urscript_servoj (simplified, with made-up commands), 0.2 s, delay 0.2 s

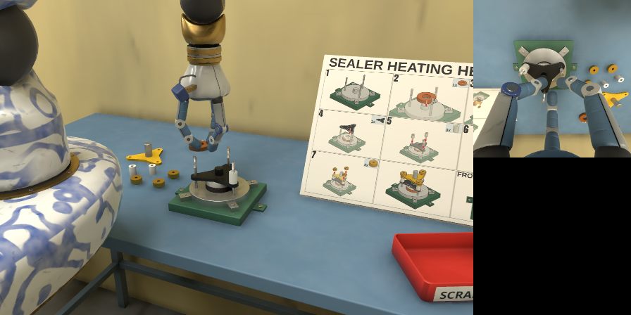R joints 69 30 53 132 -42 36 -45, 366 -129 129, 0 1 -100, 50 87 1, 19, tips 0 -17 146, 15 9 146, -15 9 146. Torso joints 584. Base. Camera -280 -458 404, 85 35 -39, 38 -92 0
servoj([1.2064, 0.5260, 0.9221, 2.3055, -0.7273, 0.6340, -0.7785])
rq_move(222)
set_thumb([0.000, -0.017, 0.146])
set_index([0.015, 0.009, 0.146])
set_middle([-0.015, 0.009, 0.146])
set_torso([0.584])
set_base([0.000, 0.000, 0.0000])

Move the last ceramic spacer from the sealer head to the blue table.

servoj([1.3426, 0.5500, 0.9028, 2.2512, -0.7265, 0.6662, -0.9533])
set_index([0.014, 0.008, 0.146])
